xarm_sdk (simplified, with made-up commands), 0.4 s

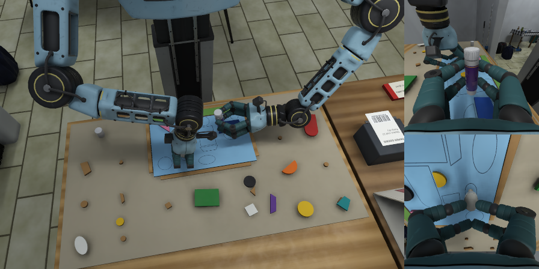R 334 -73 28, 0 -19 -98, 100 -1 0, 11, tips 19 -14 109, 19 13 109, -19 7 109, -19 -6 108. L 272 65 93, -18 -97 -18, -98 18 0, 16, tips 19 16 130, 19 -16 130, -19 -16 130, -19 16 130. Base. Camera 723 -53 805, -50 7 -86, 17 99 -2
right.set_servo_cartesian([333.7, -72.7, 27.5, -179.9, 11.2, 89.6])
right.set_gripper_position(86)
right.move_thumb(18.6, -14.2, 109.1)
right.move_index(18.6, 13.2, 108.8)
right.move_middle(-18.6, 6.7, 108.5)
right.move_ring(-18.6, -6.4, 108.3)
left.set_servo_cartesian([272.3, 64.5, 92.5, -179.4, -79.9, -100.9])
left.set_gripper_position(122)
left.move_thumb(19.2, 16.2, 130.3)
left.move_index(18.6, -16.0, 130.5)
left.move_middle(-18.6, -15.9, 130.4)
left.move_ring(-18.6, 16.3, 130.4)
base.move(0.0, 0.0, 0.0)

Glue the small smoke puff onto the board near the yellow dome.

right.set_servo_cartesian([333.5, -71.6, 10.7, -179.8, 10.3, 90.1])
right.set_gripper_position(0)
right.move_thumb(18.6, -12.5, 107.7)
right.move_index(18.6, 9.3, 106.7)
right.move_middle(-18.6, 5.2, 107.5)
right.move_ring(-18.6, -4.9, 107.2)
left.set_servo_cartesian([272.4, 64.7, 92.5, -179.5, -79.9, -100.9])
left.set_gripper_position(7)
left.move_thumb(19.5, -4.7, 121.3)
left.move_index(17.6, 19.0, 108.4)
left.move_middle(-19.6, 20.1, 106.4)
left.move_ring(-19.6, -20.7, 105.5)
base.move(-0.1, 0.0, 0.0)
